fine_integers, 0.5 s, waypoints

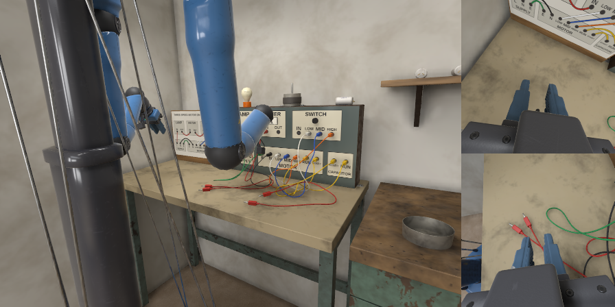R 428 11 142, 0 68 -73, 100 0 0, 20. L 414 418 232, 64 20 -74, 30 -95 0, 27. Base. Camera -366 -592 373, 78 59 -22, 59 -80 -5
42840,1054,14224,-17806,-17827,-7043,1969,41432,41810,23190,-27961,-4239,-10868,2668,0,0,0

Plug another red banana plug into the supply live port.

40144,8193,6980,-14478,-20204,-5542,1969,41445,41805,23185,-27967,-4237,-10872,2669,14,4,2
